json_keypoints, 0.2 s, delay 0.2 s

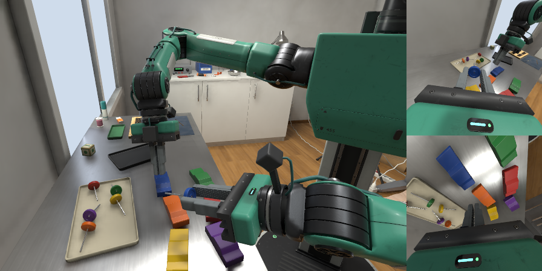R 501 -414 915, 22 25 -94, -44 89 14, 4. L 600 -235 978, 8 -97 -24, -100 -8 0, 29. Camera 862 -51 1238, -77 -49 -41, -55 84 2
{"right": {"points": [474.9, -444.2, 1028.3, 505.9, -424.4, 913.4, 495.5, -403.4, 916.7]}, "left": {"points": [590.7, -119.1, 1006.3, 576.1, -237.2, 977.5, 624.6, -233.1, 977.5]}}

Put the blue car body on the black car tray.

{"right": {"points": [429.7, -490.2, 1006.8, 480.7, -492.0, 890.6, 424.5, -432.0, 894.2]}, "left": {"points": [589.7, -120.5, 1006.6, 589.4, -237.4, 977.7, 609.3, -235.7, 977.7]}}
